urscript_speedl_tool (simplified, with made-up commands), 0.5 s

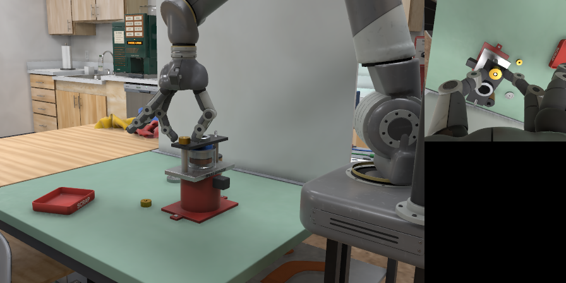R -64 206 1016, 1 100 0, -98 1 21, 33, tips 0 -29 176, 30 124 158, 0 27 178, -30 123 158. Camera 415, 0 22 98, 100 -1 0

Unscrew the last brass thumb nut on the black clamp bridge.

speedl(in_tool([0.001, -0.001, 0.004, 0.00, 0.01, 1.84]), a=5)
rq_move(200)
set_thumb([0.000, 0.000, 0.000])
set_index([0.000, 0.000, 0.000])
set_middle([0.000, 0.000, 0.000])
set_ring([0.000, 0.002, -0.003])
